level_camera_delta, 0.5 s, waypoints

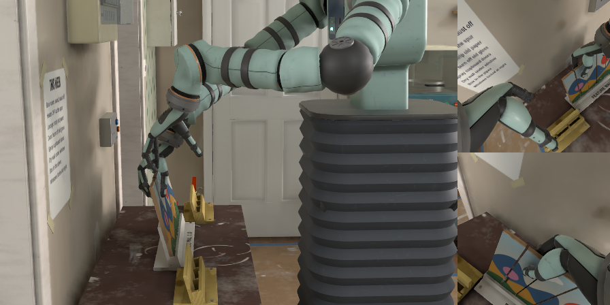R -161 373 1469, 24 94 -25, -97 23 -4, 7, tips 13 30 105, 18 49 106, 3 50 105. L -105 258 1291, 28 93 23, 96 -29 0, 79, tips 13 7 104, 18 -83 106, 3 -85 106. Base. Camera 531, 0 19 98, 100 0 0

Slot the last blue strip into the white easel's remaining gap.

R488453500500500500509t500497499i500503499m500503500 L500500500500500500499t500499500i500498499m500500499 B500500500
